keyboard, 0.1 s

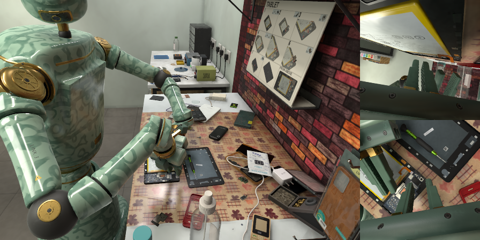R -13 508 573, 20 93 32, 87 -2 -49, 24. L -61 519 616, -38 45 -81, 90 -2 -44, 7. Base. Camera 553, 1 48 88, 100 -1 0

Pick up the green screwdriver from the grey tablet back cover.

R> d11 r5 w1 k4 q6 j1 L> d1 r18 w9 k1 e4 l5 z2
